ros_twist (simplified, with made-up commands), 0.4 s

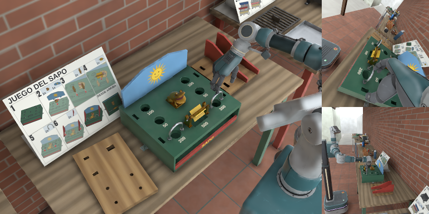R 458 -411 179, 0 1 -100, 22 98 1, 68, tips 15 5 124, 24 89 125, 7 88 125, -10 40 66, -22 39 59. Base. Camera 36 442 1152, 42 -48 -77, -76 -65 -1

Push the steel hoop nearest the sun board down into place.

twist: {linear: {x: 0.005, y: 0.000, z: 0.024}, angular: {x: 0.01, y: 0.00, z: 0.00}}
gripper: {position: 0.067}
thumb: {thumb_x: 0.000, thumb_y: 0.000, thumb_z: 0.000}
index: {index_x: 0.000, index_y: 0.000, index_z: 0.000}
middle: {middle_x: 0.000, middle_y: 0.000, middle_z: 0.000}
ring: {ring_x: 0.000, ring_y: 0.000, ring_z: 0.000}
little: {little_x: 0.000, little_y: 0.000, little_z: 0.000}
cmd_vel: {linear: {x: 0.000, y: 0.000}, angular: {z: 0.000}}
